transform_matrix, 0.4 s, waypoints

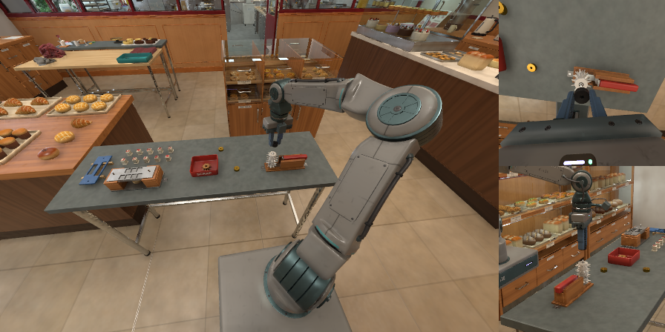R 546 -63 165, 0 0 -100, 19 -98 0, 28. Base. Camera 2 137 637, 66 -11 -74, -16 -99 0
matrix: 0.983 0.186 -0.003 0.546 0.186 -0.983 0.004 -0.063 -0.002 -0.005 -1.000 0.165; gripper: 0.028
base: 0.000 0.000 0.000

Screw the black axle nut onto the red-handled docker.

matrix: 0.983 0.186 -0.003 0.547 0.186 -0.983 0.002 -0.063 -0.003 -0.002 -1.000 0.157; gripper: 0.000
